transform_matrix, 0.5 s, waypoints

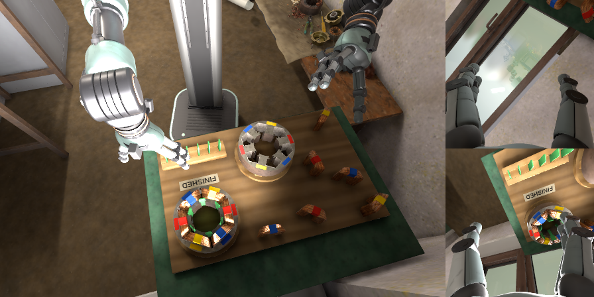R 627 -19 248, 0 0 -100, 0 100 0, 126, tips 0 -75 146, 12 74 147, -12 74 147. L 545 372 387, 92 -28 -29, 4 78 -62, 126, tips 0 75 145, 12 -74 147, -12 -74 147. Base. Camera 848 154 756, -45 -2 -89, -4 100 0
right matrix: -1.000 0.000 -0.002 0.627 0.001 1.000 -0.002 -0.019 0.002 -0.002 -1.000 0.248; gripper: 0.126; thumb: 0.000 -0.075 0.146; index: 0.012 0.074 0.147; middle: -0.012 0.074 0.147
left matrix: -0.399 0.039 0.916 0.545 -0.558 0.782 -0.277 0.372 -0.728 -0.622 -0.290 0.387; gripper: 0.126; thumb: 0.000 0.075 0.145; index: 0.012 -0.074 0.147; middle: -0.012 -0.074 0.147
base: 0.000 0.000 0.000

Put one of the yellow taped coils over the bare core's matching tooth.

right matrix: -1.000 0.001 -0.001 0.626 0.001 1.000 -0.001 -0.019 0.001 -0.001 -1.000 0.247
left matrix: 0.028 -0.551 0.834 0.527 -0.998 0.037 0.058 0.428 -0.063 -0.834 -0.548 0.323
